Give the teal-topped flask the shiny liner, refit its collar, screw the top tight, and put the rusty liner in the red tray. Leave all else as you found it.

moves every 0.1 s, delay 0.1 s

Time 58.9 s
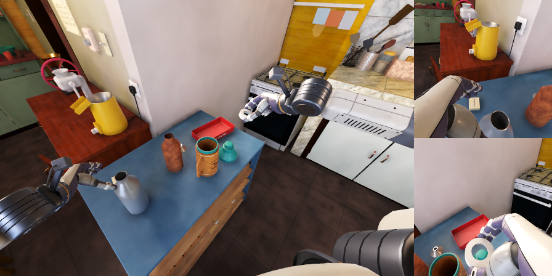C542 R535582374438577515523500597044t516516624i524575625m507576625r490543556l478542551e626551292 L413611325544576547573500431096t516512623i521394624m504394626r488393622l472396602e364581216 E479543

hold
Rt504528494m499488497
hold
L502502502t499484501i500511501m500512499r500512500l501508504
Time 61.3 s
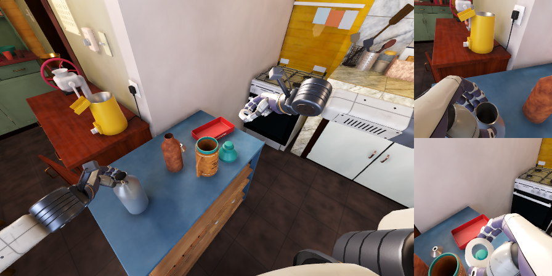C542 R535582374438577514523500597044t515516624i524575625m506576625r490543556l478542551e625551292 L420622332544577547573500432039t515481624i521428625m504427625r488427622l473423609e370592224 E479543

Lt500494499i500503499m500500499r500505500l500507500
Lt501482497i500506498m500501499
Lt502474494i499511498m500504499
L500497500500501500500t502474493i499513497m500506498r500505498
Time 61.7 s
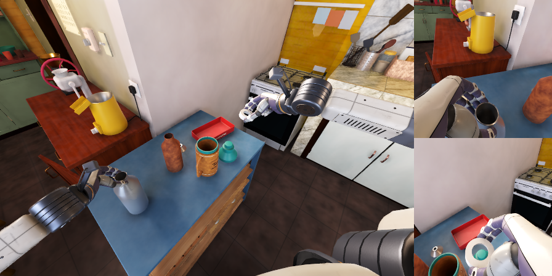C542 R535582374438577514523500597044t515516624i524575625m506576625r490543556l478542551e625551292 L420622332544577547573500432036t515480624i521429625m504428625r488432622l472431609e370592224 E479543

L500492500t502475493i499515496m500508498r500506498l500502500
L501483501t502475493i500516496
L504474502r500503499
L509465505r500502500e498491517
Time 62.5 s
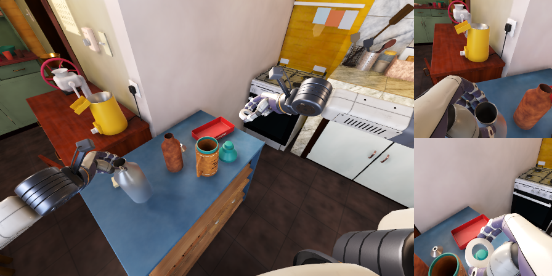C542 R535582374438577515523500597044t515516624i524575625m506576625r490543556l478542551e626551292 L426604335545576547573500431035t515478624i521429625m503429625r488435621l472433609e369588234 E479543

L528453517502500499500e515489546
L530455517e517487547
L531456518502500499500e521485547
L534460520e524484547
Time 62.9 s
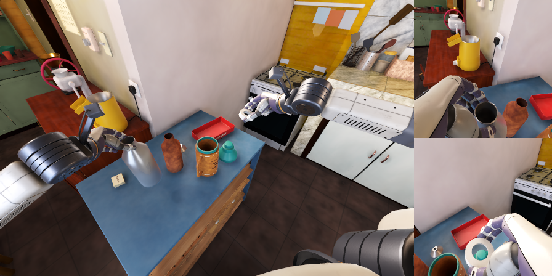C542 R535582374438577514523500597044t516516625i524575625m506576625r490543556l478542551e625551292 L438583343545575549573501432035t515478624i521429625m503429625r488435621l472433609e377582257 E479543

L537463523502500499500e529482547
L541471525e533484545
L543477526502500499500e536485541
L546486527502500498500e539488537
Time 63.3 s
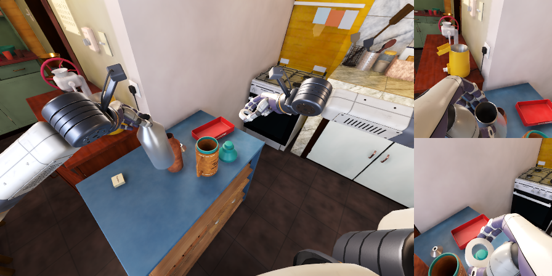C542 R535582374438577514523500597044t516516625i524575625m506576625r490543556l478542551e626551292 L451570351546573550573501432035t515478624i521429625m503429625r488435621l472433609e386577271 E479543

R500500500 L547491528e540491533
L548497529502499499500e543493530
L548501529502499499500e543494526
L547504528e542495522
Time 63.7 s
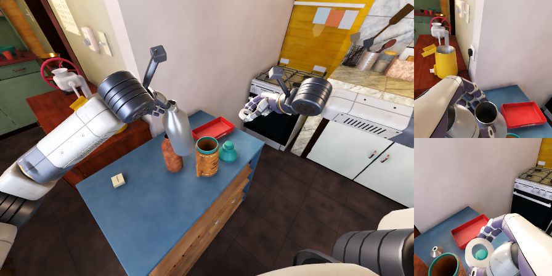C542 R535582374438577514523500597044t516516625i524575625m506576625r490543556l478542551e625551292 L470566363547572552573501432035t515478624i521429625m503429625r488435621l472433609e402573285 E479543

L544505526502500499500e540495518
L537506522e533496513
L527508516e523493509
L515508509501500499500e509494504
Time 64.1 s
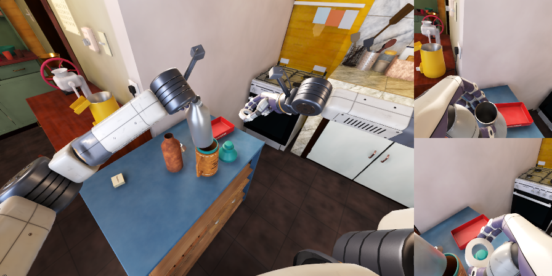C542 R535582374438577515523500597044t516516625i524575625m506576625r490543556l478542551e625551292 L488569374547570553573502432035t515478624i521429625m503429625r488435621l472433609e418570293 E479543

L506507504e502494502
Le497496500
hold
hold
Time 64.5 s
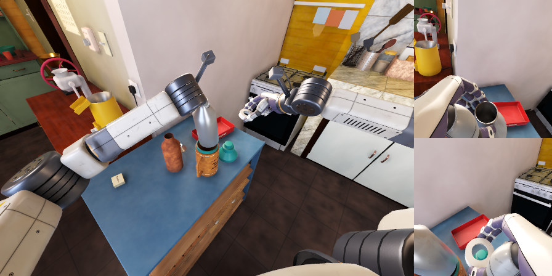C542 R535582374438577514523500597044t516516625i524575625m506576625r490543556l478542551e625551292 L492571377548569554573502432035t515478624i521429625m503429625r488435621l472433609e421568294 E479543

hold
hold
L499504500t501475493m501508497
L498507501
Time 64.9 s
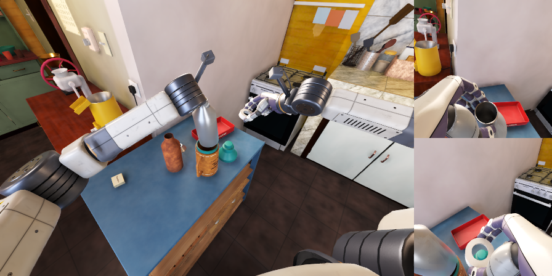C542 R535582374438577514523500597044t516516625i524575625m506576625r490543556l478542551e625551292 L492571377548569554573502432035t515478624i521429625m503429625r488435621l472433609e420568294 E479543

L497509501
L498508500
L498507499
L498506498
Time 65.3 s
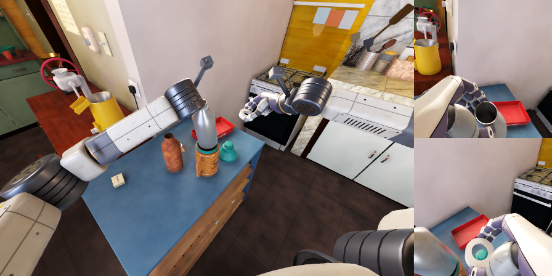C542 R535582374438577514523500597044t516516625i524575625m506576625r490543556l478542551e625551292 L491575377548569554573502432035t514478624i521429625m504429625r488435621l472433609e420570294 E479543

L496504497
L496503496
L498502498499500501500
L502502501498500502500
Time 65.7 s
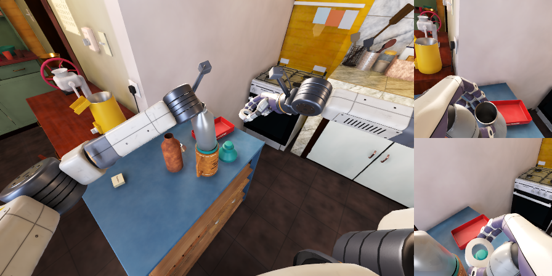C542 R535582374438577514523500597044t516516625i524575625m506576625r490543556l478542551e625551292 L490577376548569554573502432035t514478624i521429625m504429625r488435621l472433609e418572293 E479543

L506502504497500503500t503475493i499516496e506490504
L507503506497500504500e507486505
L507503506497500504500e509484506
L507503506497500503500e509486505
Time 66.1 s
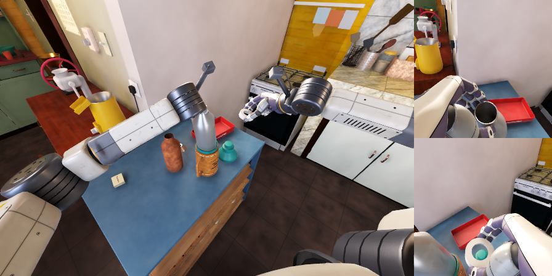C542 R535582374438577515523500597044t516516625i524575625m506576625r490543556l478542551e625551292 L492579378545574551573502432035t515478624i521429625m504429625r488435621l472433609e421567295 E479543

hold
L502499501500500501500
hold
hold
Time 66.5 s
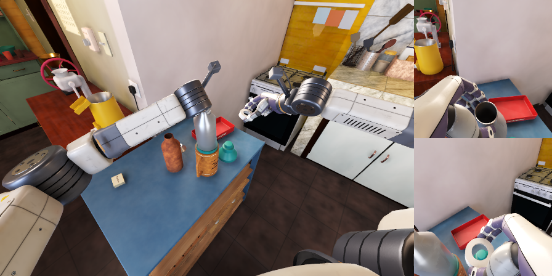C542 R535582374438577514523500597044t516516625i524575625m506576625r490543556l478542551e625551292 L493580379543576549573502432035t515478624i521429625m504429625r487435621l472433609e423565295 E479543

hold
L502502503498500501500e504495502
L505505505497500502500e508488504
L507508507496500503500e511483505
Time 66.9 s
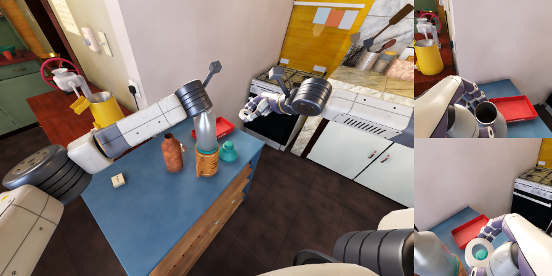C542 R535582374438577514523500597044t516516625i524575625m506576625r490543556l478542551e625551292 L494580379543576549573502432035t515478624i521429625m504429625r487435621l472433609e424565296 E479543

L507511508496500504500e511483504
L505518506497500503500e510493503
L503526503
L501535501499500500500
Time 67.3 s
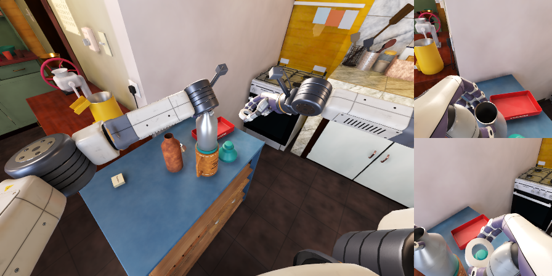C542 R535582374438577515523500597044t516516625i524575625m506576625r490543556l478542551e625551292 L496587382539581544573502432035t515478624i521429625m504429625r487435621l472433609e428561297 E479543

L500539500
L499541500
L500540499e501519497
L500539499
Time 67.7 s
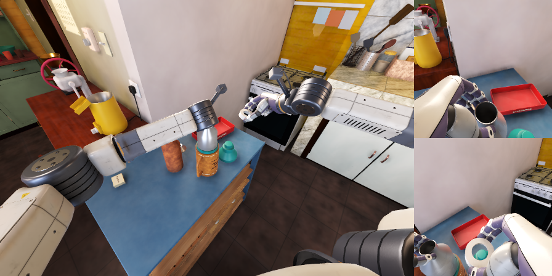C542 R535582374438577514523500597044t516516625i524575625m506576625r490543556l478542551e625551292 L497600382539581544573502432035t515478624i521429625m504429625r487435621l472433609e429568296 E479543

L500536499
L500527500
L500518500
L500512499
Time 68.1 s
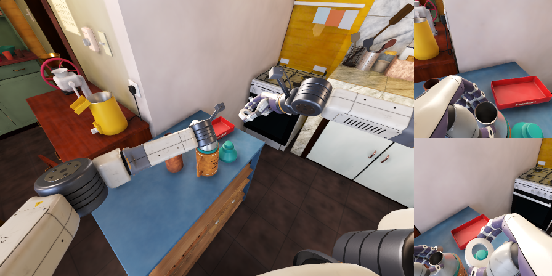C542 R535582374438577514523500597044t516516625i524575625m506576625r490543556l478542551e625551292 L496615382539581544573502432035t515478624i521429625m504429625r487435621l472433609e430575295 E479543

L499509499
L499504500
hold
L500501500
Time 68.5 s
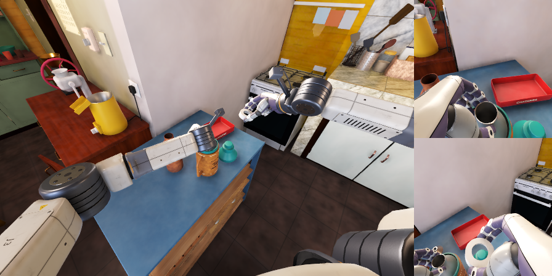C542 R535582374438577515523500597044t516516625i524575625m506576625r490543556l478542551e625551292 L496619383539581544573502432035t515478624i521429625m504429625r488435621l472433609e430577294 E479543

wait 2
Rt503538488i497481496m500483495 L500501500500499500500t501487498i500508499m500504499r500501500
Rt503541486i497479495m500481494 Lt499500500i500500501m500500501r500500501
Rt504543484i497477494m500479493 Lt500502500i500498500m500498500r500498500l500498500
R499501500t504543485 L499501499t500504500i500496500m500496500r500495500l500495500
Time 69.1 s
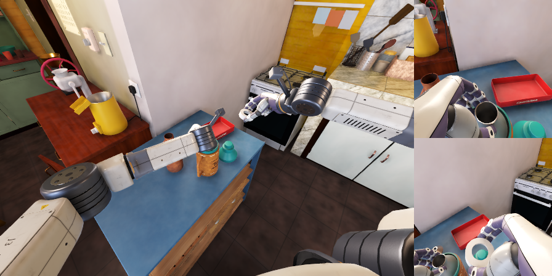C542 R535582374438577515523500597044t516517624i523576625m506576625r490543556l478542551e625551292 L497619383539581544574502432036t515480624i521428626m504429626r488435622l472433609e431577294 E479543

R495505502500500499500 L497497497t500509499i500490499m500489499r500489500l500484500
R488511503499500497500 L494491495t500512500i500489500m500489500r500483500l500483500e490493500
R477521506498500494500 L491484491500501500500t500508500m500492500r500487500
R468531509497500491500 L487481486t500503500i500497500r500491500l500495499
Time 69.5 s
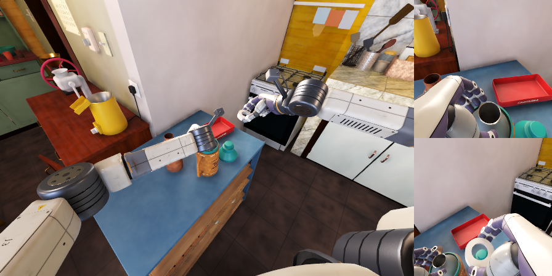C542 R533584375439578514523500597044t516517625i523575625m507576625r490543556l478542551e624551295 L495617381538581544574502432055t515489624i521419626m504419625r488424622l472418610e428576294 E479543

R462538511496500489500 L481484480t500499500
R461538511496500489500 L477492476l500499500
R464535509497500491500 L475500472e466502488
R469530507498500494500e467499532 L475504471e467502487
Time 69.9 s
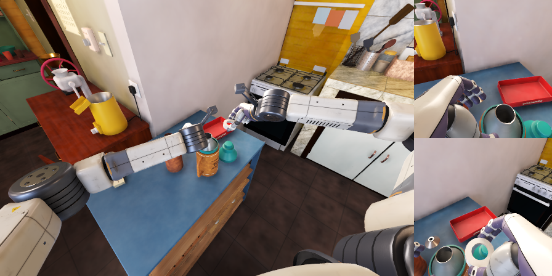C542 R519599378450586510523502597044t516517625i523575625m507576625r490543556l478542551e612548312 L489612374539581544573502432060t515491624i521416626m504416625r488415622l472413609e418575292 E479543

R478523505499500497500 L480505477e474503488
R485516504 L487504485e484502492
R492509502 L494502493
hold
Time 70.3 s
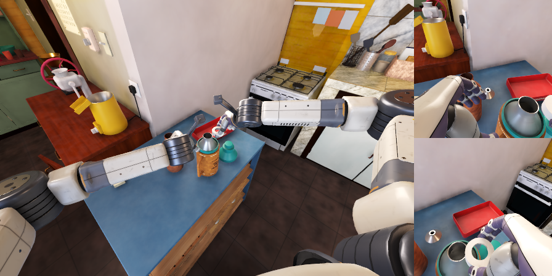C542 R509609381455589508523503597044t516517625i523575625m507576625r490543556l478542551e601549323 L480613364539581544573502432060t515491624i521416626m504416625r488415622l472413609e407576287 E479543

hold
hold
hold
hold
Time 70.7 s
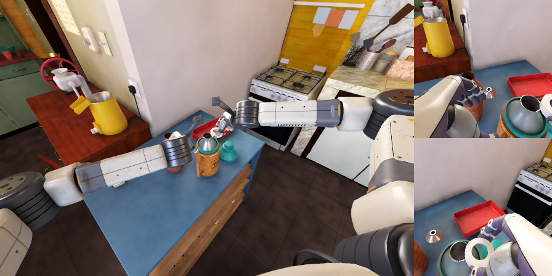C542 R509609381455589508523503597044t516517625i523575625m507576625r490543556l478542551e601549322 L480613364539581544573502432060t515491624i521416626m504416625r488415622l472413609e407575287 E479543

R495501502501500500500
R488502503
R482504504502500500500
R480504505
R483505504502500501500
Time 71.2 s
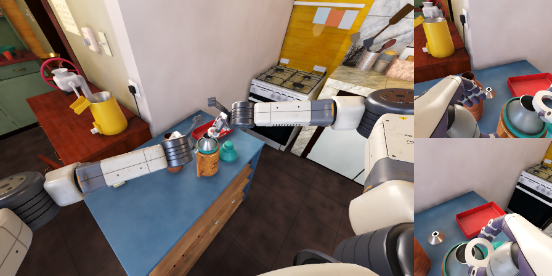C542 R505610382455589510523501597044t516517625i523575625m507576625r490543556l478542551e597549325 L480613364539581544573502432060t515491624i521416626m504416625r488415622l472413609e407575287 E479543

R488506503
R494508501
R497508500
R499507500
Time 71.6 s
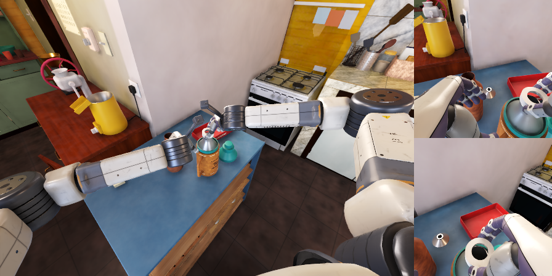C542 R499613383454588511523500597044t516517625i523575625m507576625r490543556l478542551e592551328 L480613364539581544573502432060t515491624i521416626m504416625r488415622l472413609e407575287 E479543

R500507500
hold
R501503500
hold
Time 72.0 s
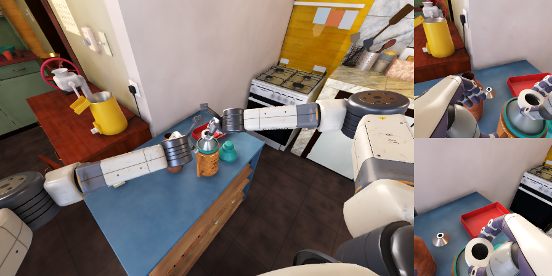C542 R499614383454588511523499597044t516517625i523576625m507576625r490543556l478542551e592552328 L480613364539581544573502432060t515491624i521416626m504416625r488415622l472413609e407575287 E479543

hold
R500505500
R500508501
R500511501
R501513500
R501514501t502543485i498478495 L500501501
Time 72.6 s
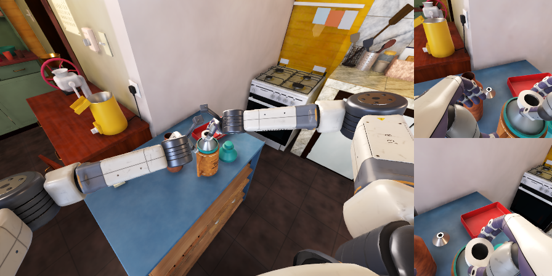C542 R499616384454588511523499597044t517517625i523575625m507575625r490543556l478542551e592553329 L480613364539581544573502432060t515491624i521416626m504416625r488415622l472413609e407575287 E479543

R500514501e497501502
hold
hold
hold
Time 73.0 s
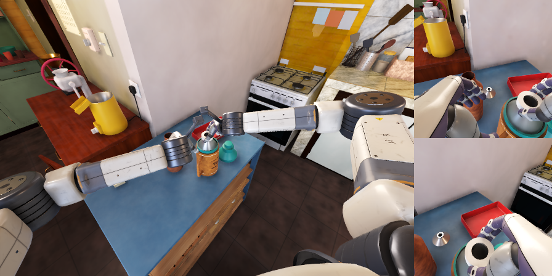C542 R499617384453588512523499597044t517517625i524575625m507575625r490543556l478542551e592553330 L480613364539581544573502432060t515491624i521416626m504416625r488415622l472413609e407576288 E479543

hold
hold
R501507500t501523495i499489498m499489497 Lt500494500i500504500m500505500r500505500l500505500
R501503501499499499500t500499500i500499500m500499500
R500503501t500498500i500502500m500502500 Li500504500m500505500r500505500l500504500
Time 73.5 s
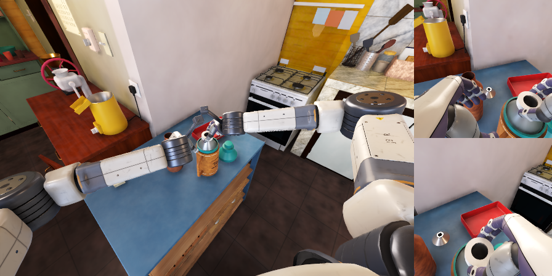C542 R499617384454588512523499597045t518516625i524576625m507576625r490543556l478542551e592552329 L480613364539581544573502432055t515488624i521418626m504418625r488418622l472416609e407575288 E479543

R501501500t499497500i500504500m500504500 Lt500496500m500501500l500502500
R504495498t499491499i500511500m500511500r500499502l500499501 Lt500489499i500506499m500503499
R509486499500500499500t498481499i499520500m500520500r500497503l501497503 L500501499t500497500i500503500m500502500
R515482502501496498500t498486500i499514500m500514500r500498506l501498505 L500507498501499499500t500503500i499500500m500500501
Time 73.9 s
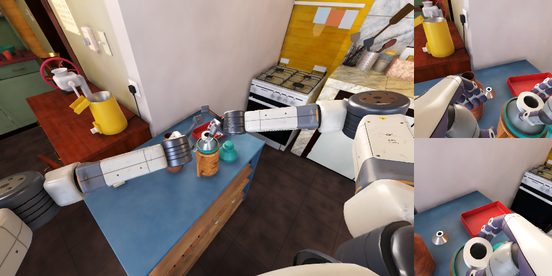C542 R501615383454588511522499598068t517505624i524588626m507588625r490541558l478540552e594551327 L480613364539581544573502432041t515479624i521424625m504423625r488421622l472419609e407575287 E479543

R519485505502490496500t499494500i500506500m499507500r500499504 L499516495502499498500i500498500m500499500
R519498510502485494500t499501500r500500503l500500502 L498530491503498496500m500499500
R516510514502483493500r500500502l500500504 L497542487505498495500e495528485
R514516516503481493500r500500502 L496550485505498494500e495532481
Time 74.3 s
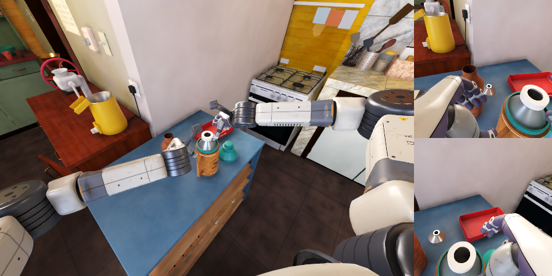C542 R507612386458591506507496600081t515499624i524594626m506595625r490540562l479539556e598549324 L480621361541578547574501433047t515484624i521422625m504422625r488421622l472419609e406580285 E479543

R513517516503481493500r500500502l500500502 L496548486505498494500e496531481
R514517515503481492500r500500502l500500501 L498538488504498495500e498525484
R513517514503481492500r500500502 L499525492503498497500e499517489
R513517515504481492500 L500511497502499498500e500508495
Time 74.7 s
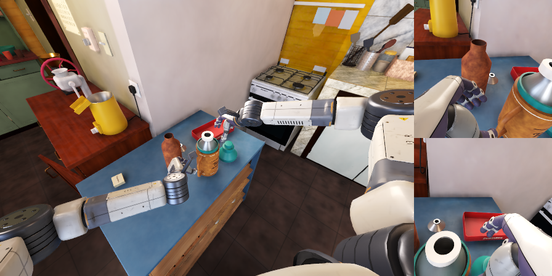C542 R514620392469595499477493597080t515499624i524594626m506595625r490540565l478539559e599549324 L479639356545571554576500435048t515484624i521422625m504422625r488421622l472419609e404594277 E479543

R513517515504481492500 L500505499
R513516515503481493500
R513516515503481493500e493508505
R513517515504481493500e495517505
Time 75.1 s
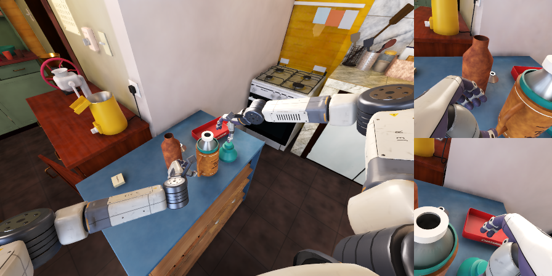C542 R519627398479598497451492587080t515499624i524594626m506595625r490540566l478539559e596548326 L479640356546571554577500436048t515484624i521422625m504422625r488421622l472419609e404594276 E479543

R513518514503481492500e494522504 Le500499500
R513518514503481492500e492521504
R512519513503480492500
R509520511504480492500
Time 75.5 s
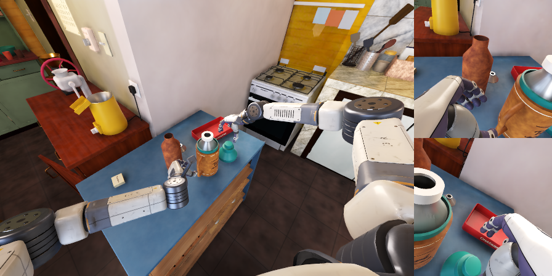C542 R525635404490599497430496571080t515499624i524594626m506595625r490540566l478539559e592558328 L479640356546571554577500436048t515484624i521422625m504422625r488421622l472419609e404594276 E479543

R506522507504481493500
R503520503503485494500
R501515501502489495500
R500508500
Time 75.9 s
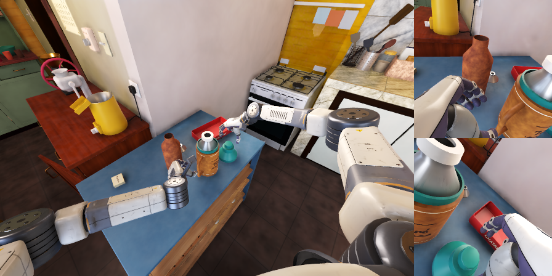C542 R527642406499600499416500554080t515499624i524594626m506595625r490540566l478539559e587565330 L479640356546571554577500436048t515484624i521422625m504422625r488421622l472419609e404594276 E479543

R500502500501498499500
hold
hold
hold
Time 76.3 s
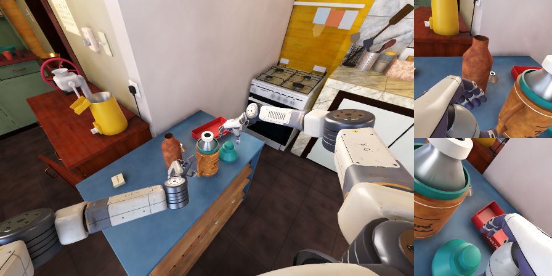C542 R527643406500600500415500552080t515499624i524594626m506595625r490540566l478539559e587565330 L479640356546571554577500436048t515484624i521422625m504422625r488421622l472419609e404594276 E479543

R500506500t500504500i500497500m500496500
R500512500
R500519500i500497500
R500522501t500507501m500497500
R501524500t500501500m500499500
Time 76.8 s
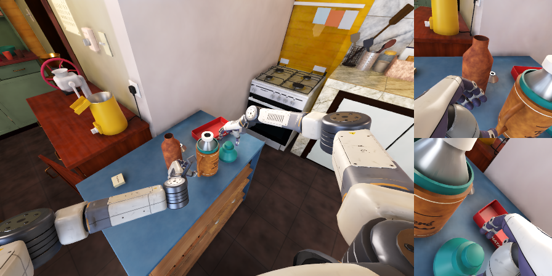C542 R527647406500600500415500552074t515503624i524591626m506591625r490540566l478539559e586568330 L479640356546571554577500436048t515484624i521422625m504422625r488421622l472419609e404594276 E479543

R501523500
R500520500
R500516500e493508501
R500509500e495503502
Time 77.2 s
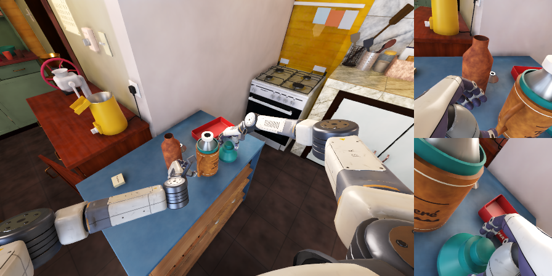C542 R527656406500600500415500552071t515504624i524591626m506590625r490540566l478539559e583574330 L479640356546571554577500436048t515484624i521422625m504422625r488421622l472419609e404594276 E479543

hold
hold
R500500500
hold
Rt500506500i500497500m500495500 L503503501t500488500i500512500m500512500r500512500l500511500
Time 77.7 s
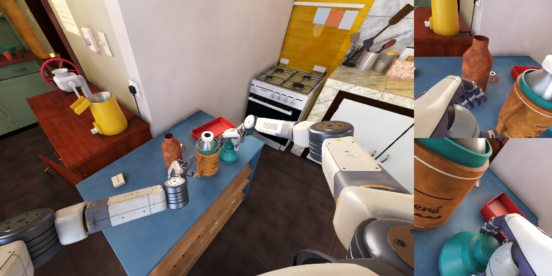C542 R527659406500600500415500552072t515504624i524591626m506590625r490540566l478539559e581574330 L479640356546571554577500436048t515484624i521422625m504422625r488421622l472419609e404595276 E479543

R500500500500499500500 L510508502
Rt500505500i500497500m500495500 L517513505t500489500i500512500m500512500r500512500l500510500
Rt500505500i500496500m500495500 L519518509t500497499i500502499m500502499l500506500
Rt500505500m500495500 L517518512t501485496i500508498m500504498
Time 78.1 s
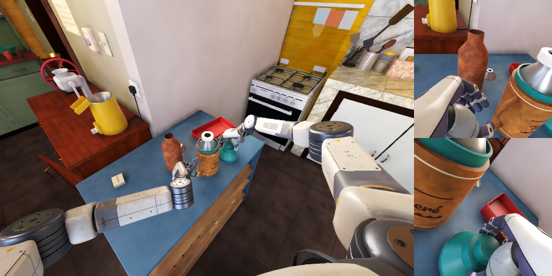C542 R527659406500600500414500552062t515509624i524588626m506585625r490540566l478539559e581575330 L483644357546571554576500436023t515472624i521435625m504434626r488434622l472431610e408597277 E479543

Rt500499500i500496500m501500500 L513517512t499500500i500501500m500501500e519505506
Rt500499500i500496500m500501500 L508511509t501488497i500508499m500505499
Ri500501500 L503506504t499505502i500498501m500501501
Rt500512499i499497499m500494499r500500499l501500499 Lt501493498i500504499m500502499
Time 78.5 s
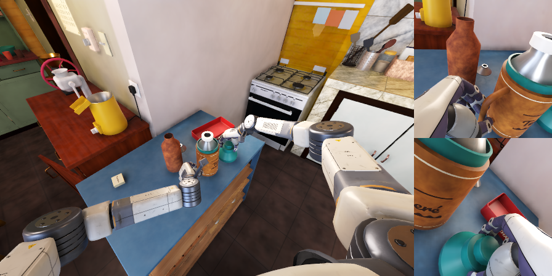C542 R527659406500600500414500552061t515508624i524584626m506585625r490540566l478539559e581574330 L488650361546571554577500436010t516464622i521440624m504438624r488436622l472434610e416599279 E479543

Rt501523497i499491499m500489498r500500497l501500497 Lt499506502i500496501m500499501
R500498500t502530495i499485499m500485497
R500494501r500500497l501500497 Li500497501
R500487501500498500500t502530494i499484498m500483496r500500497l501501497
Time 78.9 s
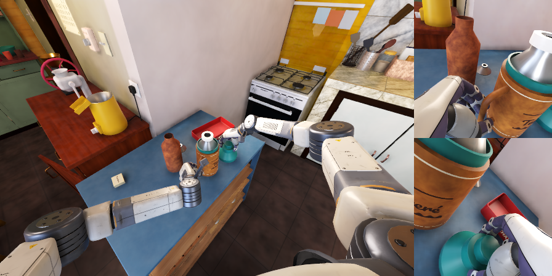C542 R527658406500600500414500552057t515512624i524584625m506583625r490540563l479539557e581574330 L488650361546571554577500436016t515468624i521437625m504437625r488436622l472434610e416599279 E479543

R500478500500495500500
R499468499500491500500r500500497l500500498
R499459500500487500500m499484497l500500498
R500454500500483500500r500501497l500500498e501482505
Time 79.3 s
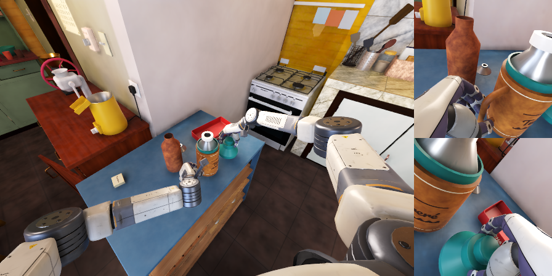C542 R527649406500600500410500544056t515512624i525583625m506582625r491540559l479540554e583571330 L488650361546571554577500436017t515469624i521437625m504437625r488436622l472434610e416599279 E479543

R500452500499481500500e497481505
R500451500499480500500e494482505
R499450500500480500500r499501499l500501499e491482507
R499451500500480500500e487482508
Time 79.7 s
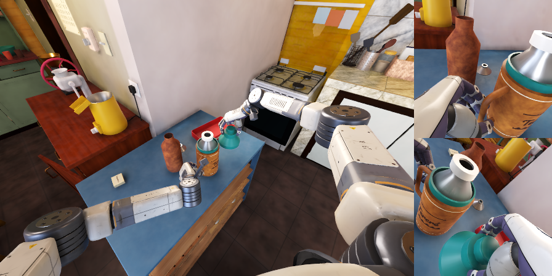C542 R527627406500600500401500515056t515512624i524583625m505582625r490541557l479540552e582562332 L488650361546571554577500436017t515469624i521437625m504437625r488436622l472434610e416599279 E479543

R499452499499481500500e484482508
R497454498499481500500r500502499l500501499e481483508
R495456496500481500500e481483509
R490462493500480500500e479484506
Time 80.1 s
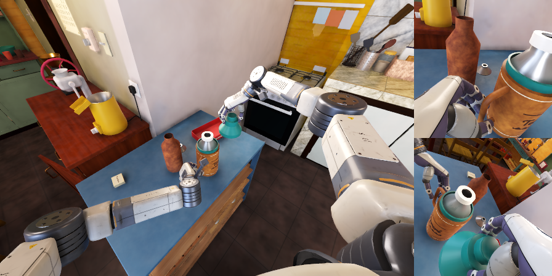C542 R526610405500600500400500492056t515512624i524583625m505582625r490542556l478541551e578557335 L488650361546571554577500436017t515469624i521437625m504437625r488436622l472434610e416599279 E479543

R486467489500480500500
R479473484499481500500
R475480479499481499500
R470486476500481499500
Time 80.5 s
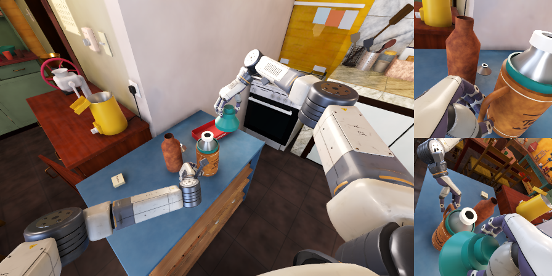C542 R520598400500600500406500465056t515512624i524583625m505582625r490543556l478542551e570551337 L488650361546571554577500436017t515469624i521437625m504437625r488436622l472434610e416599279 E479543

R466490473500480500500
R465495472500480500500e486495503
R466499473499480500500
R472507477499481500500
